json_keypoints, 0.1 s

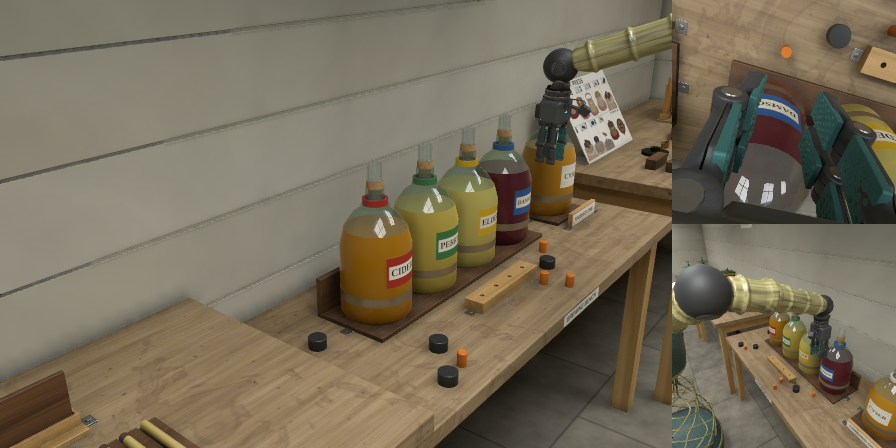R 752 -478 279, 4 1 -100, -9 100 0, 38. Base. Camera -131 1107 770, 69 -63 -36, -68 -73 -3
{"arm": {"points": [746.7, -478.6, 399.0, 754.2, -507.0, 279.0, 749.2, -448.8, 279.2]}, "base": [0.0, 0.0, 0.000]}

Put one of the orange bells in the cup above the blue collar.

{"arm": {"points": [728.8, -479.1, 350.3, 737.4, -507.6, 230.4, 732.5, -449.4, 230.5]}, "base": [0.1, 0.0, 0.000]}
